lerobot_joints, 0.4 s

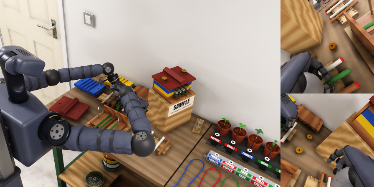R joints 126 72 -119 125 70 -69 62, 490 -301 133, 0 0 -100, 100 -9 0, 47, tips 15 4 124, 15 89 125, 7 44 74, -10 40 66, -22 39 60. L joints 75 -1 -66 50 86 -68 -40, 613 -115 28, 0 0 -100, -11 99 0, 0, tips 15 -35 124, 16 -58 125, 6 -43 74, -10 -40 66, -22 -39 60. Torso joints 619. Base. Camera -501 -908 1153, 68 41 -61, 56 -83 7
{"right_j1.pos": 125.7, "right_j2.pos": 71.7, "right_j3.pos": -118.5, "right_j4.pos": 125.2, "right_j5.pos": 69.8, "right_j6.pos": -69.2, "right_j7.pos": 62.2, "right_grip.pos": 49, "right_thumb_x.pos": 15.2, "right_thumb_y.pos": 3.9, "right_thumb_z.pos": 124.4, "right_index_x.pos": 15.3, "right_index_y.pos": 89.0, "right_index_z.pos": 125.2, "right_middle_x.pos": 6.6, "right_middle_y.pos": 43.7, "right_middle_z.pos": 74.4, "right_ring_x.pos": -9.9, "right_ring_y.pos": 40.3, "right_ring_z.pos": 65.9, "right_little_x.pos": -21.7, "right_little_y.pos": 38.8, "right_little_z.pos": 60.0, "left_j1.pos": 74.9, "left_j2.pos": -0.9, "left_j3.pos": -66.5, "left_j4.pos": 50.2, "left_j5.pos": 86.4, "left_j6.pos": -68.4, "left_j7.pos": -40.3, "left_grip.pos": 0, "left_thumb_x.pos": 15.1, "left_thumb_y.pos": -35.2, "left_thumb_z.pos": 124.4, "left_index_x.pos": 15.9, "left_index_y.pos": -57.8, "left_index_z.pos": 125.3, "left_middle_x.pos": 6.3, "left_middle_y.pos": -43.2, "left_middle_z.pos": 74.1, "left_ring_x.pos": -9.8, "left_ring_y.pos": -40.2, "left_ring_z.pos": 66.1, "left_little_x.pos": -21.6, "left_little_y.pos": -39.1, "left_little_z.pos": 59.7, "t1.pos": 618.7, "forward.pos": 0.0, "left.pos": 0.0, "turn_left.pos": 0.0}

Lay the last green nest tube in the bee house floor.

{"right_j1.pos": 125.8, "right_j2.pos": 71.7, "right_j3.pos": -118.5, "right_j4.pos": 125.2, "right_j5.pos": 69.8, "right_j6.pos": -69.3, "right_j7.pos": 62.2, "right_grip.pos": 49, "right_thumb_x.pos": 15.2, "right_thumb_y.pos": 4.0, "right_thumb_z.pos": 124.4, "right_index_x.pos": 15.3, "right_index_y.pos": 89.1, "right_index_z.pos": 125.2, "right_middle_x.pos": 6.6, "right_middle_y.pos": 43.7, "right_middle_z.pos": 74.5, "right_ring_x.pos": -10.0, "right_ring_y.pos": 40.5, "right_ring_z.pos": 65.5, "right_little_x.pos": -21.5, "right_little_y.pos": 38.7, "right_little_z.pos": 60.0, "left_j1.pos": 76.3, "left_j2.pos": -0.3, "left_j3.pos": -65.9, "left_j4.pos": 52.4, "left_j5.pos": 86.4, "left_j6.pos": -69.9, "left_j7.pos": -38.1, "left_grip.pos": 0, "left_thumb_x.pos": 16.1, "left_thumb_y.pos": -43.2, "left_thumb_z.pos": 122.5, "left_index_x.pos": 16.7, "left_index_y.pos": -50.8, "left_index_z.pos": 123.0, "left_middle_x.pos": 6.4, "left_middle_y.pos": -43.4, "left_middle_z.pos": 68.9, "left_ring_x.pos": -9.7, "left_ring_y.pos": -40.1, "left_ring_z.pos": 60.9, "left_little_x.pos": -20.5, "left_little_y.pos": -40.2, "left_little_z.pos": 55.4, "t1.pos": 618.7, "forward.pos": 0.0, "left.pos": 0.0, "turn_left.pos": 0.0}
